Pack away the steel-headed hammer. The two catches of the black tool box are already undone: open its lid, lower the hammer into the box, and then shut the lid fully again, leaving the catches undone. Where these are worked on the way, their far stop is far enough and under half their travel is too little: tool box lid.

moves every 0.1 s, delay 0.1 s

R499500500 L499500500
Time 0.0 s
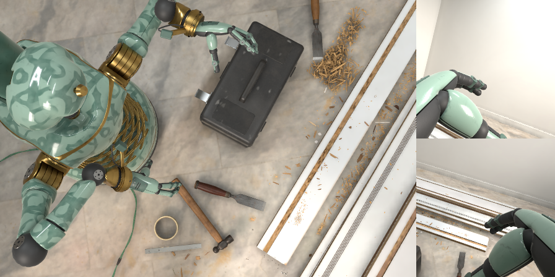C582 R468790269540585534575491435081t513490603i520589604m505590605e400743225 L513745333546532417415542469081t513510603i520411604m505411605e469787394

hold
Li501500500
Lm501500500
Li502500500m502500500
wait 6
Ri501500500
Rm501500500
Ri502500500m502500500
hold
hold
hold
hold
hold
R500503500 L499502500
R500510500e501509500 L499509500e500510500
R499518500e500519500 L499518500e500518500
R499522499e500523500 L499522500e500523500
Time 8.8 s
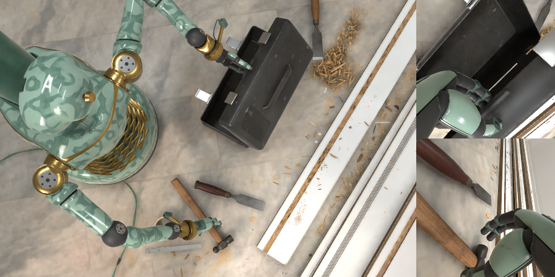C582 R496891225517592465590500543056t513505605i520573605m505573605e431810228 L530834353590502456502400499020t513477604i520445605m505445605e448793401

Li500501500
hold
L499499499
hold
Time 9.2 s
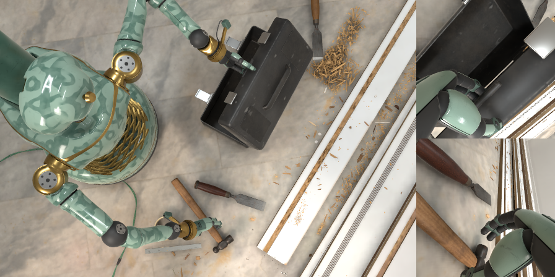C582 R496891225517592465590499543056t513505605i520573605m505573605e431810228 L531833353590501456501400500021t513477604i520443606m505444605e450794401

Li501502499
L500499500t500496500m500504500
L501498501t500495500i500501500m500505500
L502497501501500501500i499499500m500505500
L503496500501499502500t500496500m500505500
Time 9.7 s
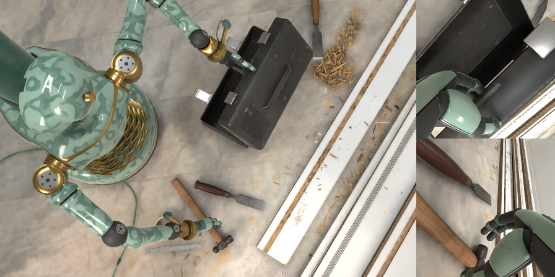C582 R496891225517592465590499543056t513505605i520573605m505573605e431810228 L532833353590501456501400500017t513474604i521444605m505447605e450794401

L503496499501499502500t500496500m500500499
L502497499501500502500t500496500m500500499
L502497499501500502500t500496500i501500500
L503496498t500496500
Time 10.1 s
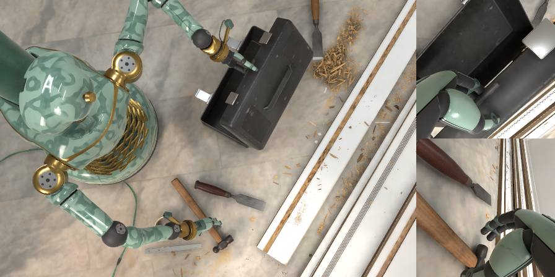C582 R496891225517592465590500543056t513505605i520573605m505573605e431810228 L533832352590505456504400498012t513469604i520442605m505447605e453793400

L503496498t500496500
L501498499501500500500t500496500
L502498499t500499499i499501500
L511493493500499500500t500495498i499503500m500504499
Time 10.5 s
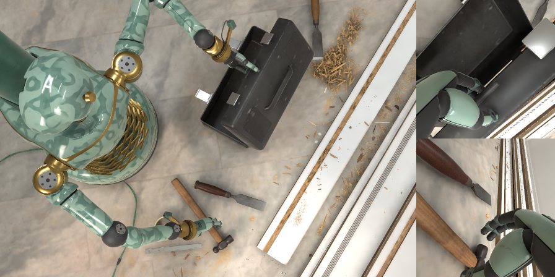C582 R496891225517592465590500543056t513505605i520573605m505573605e431810228 L534831352590506457505400497008t513465605i521441605m505447605e454793400

L522488487500498500500t501491496i499506499m500506498
L528487483500497501500t501489495i499507498m499507497
L531488482501497502500
L533491481501497502500t501490496i500503499m500506498
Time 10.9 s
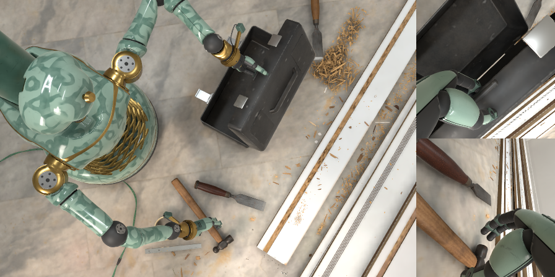C582 R496891225517592465590499543056t513505605i520573605m505573605e431810228 L542827347591507459506400497002t513462603i519447604m505449605e463794397

L534494481501497502500
L533498481501497502500m500505498
L533501481501496502500
L531504482501496502500t501489495
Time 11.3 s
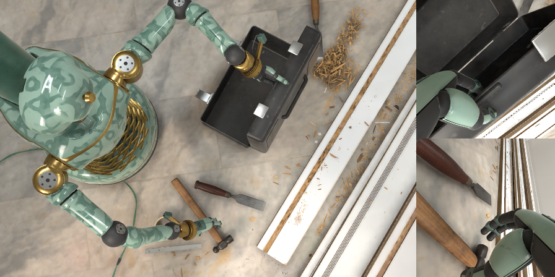C582 R496891225517592465590500543056t513505605i520573605m505573605e431810228 L559824337592511463510401496000t513463603i519449603m506451604e482796384

L528506483500497501500
L524507486500498501500
L519507489501499501500e514507476
L513506492e511505482
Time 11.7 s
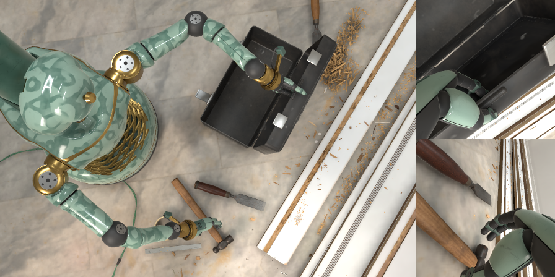C582 R496891225517592465590500543056t513505605i520573605m505573605e431810228 L572826331593513467513401496001t513463603i519449603m505450604e491797372

L508505495t500489496e507502488
L503503498e503504494
L500502500e500503499
hold
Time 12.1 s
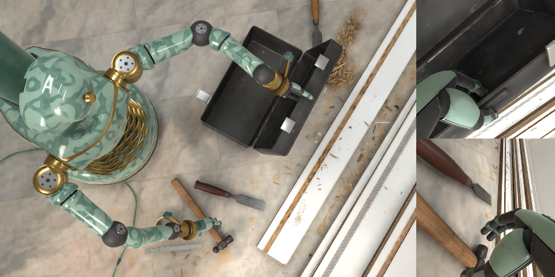C582 R496891225517592465590499543056t513505605i520573605m505573605e431810228 L575827329593514467513401495002t513464604i519449604m505449604e492798369

hold
R500507503499501501500t500503500i500496500m500496500
R501515506499502501500t500504500i500495500m500495500
R502519505499502501500i500495500m500495500
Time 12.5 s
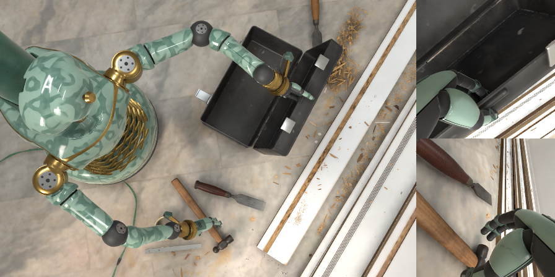C582 R496892225516592464591500542055t513506605i520573605m505573605e432811229 L575827329593514467513401495002t513464604i520449604m505449604e492798369

R501521503t500504500i500495500m500495500
R500518502t500504500i500495500m500495500
R500515500t500504500i500495500m500495500
R500510499t500504500i500495500m500495500
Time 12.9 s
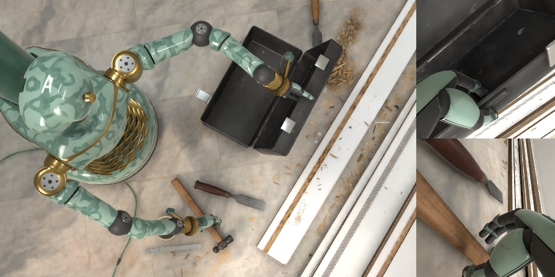C582 R497901226514592463591502540043t513510605i520566605m505566605e433820236 L575827329593514467513401495002t513464604i520449604m505449604e492798369

R500505500t500504500i500495500m500495500
Rt500504500i500495500m500495500
R499500500t500505500i500495500m500501500
Rt500505500i500495500m500502500
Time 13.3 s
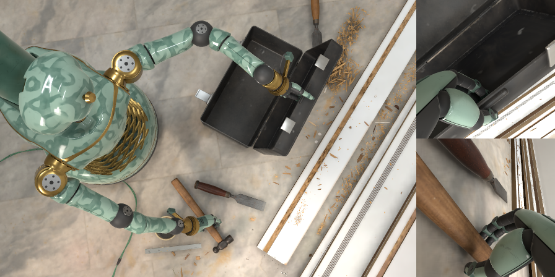C582 R497904226514592463591502541032t513516605i520559605m505560606e432825240 L575827329593514467513401495002t513464604i520449604m505449604e492798369

Rt500505500i500495500
Rt500505500i500499500
Rt500505500
Rt500502499i500498499m500499499
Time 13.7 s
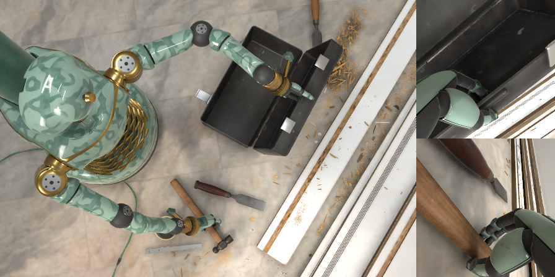C582 R497904226514592463591502540026t513521605i520557606m505562606e432825240 L575827329593514467513401495002t513464604i520449604m505449604e492798369

Rt501511497i499492498m500494498
Rt502520493i498487496m500489497
Rt502527490i498484495m500487496
R499499501t503526490
Ri498484495
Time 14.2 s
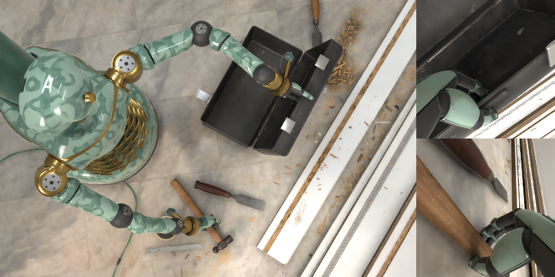C582 R497904226514592463591502540020t512523604i520555605m506558604e432825240 L575827329593514467513401495002t513464604i520449604m505449604e492798369

Lt501488495i499502500m500505499
hold
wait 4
R498498502
R497496503500501500500
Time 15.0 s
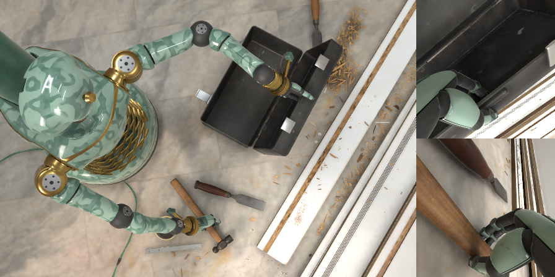C582 R497904226514592463591502540020t513524604i521554606m506558604e432825240 L575827329593514467513401495002t513464603i519449604m506449605e492798369

R497495506
R495496508500501500500
R493495512500501500500t504526489i497484494m499489496
R492496514500502500500
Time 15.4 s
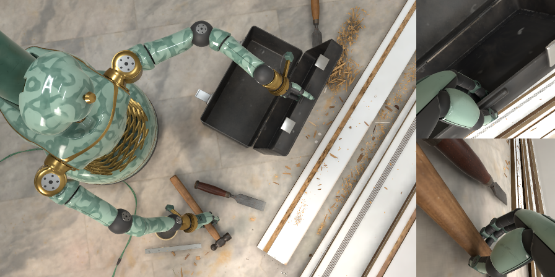C582 R495902230514592463592502539020t513524604i521555606m506558605e432820235 L575827329593514467513401495002t513464603i519449604m506449605e492798369

R490498516500502500500e497496492
R487498517500503500500
R485499517500504500500
R484499518500505500500
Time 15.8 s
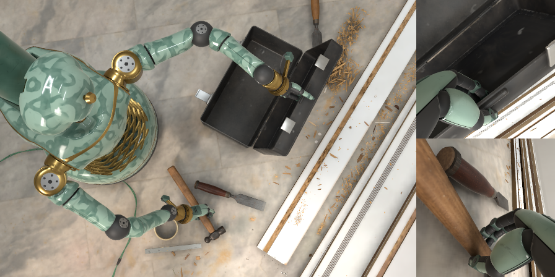C582 R490902237512592462594502534020t513524604i521555606m506558605e431818232 L575827329593514467513401495002t513464603i519449604m506449605e492798369

R483499519500507501500
R483499520499509502500
R483499521499511502500
R483499522499512501500e502508508
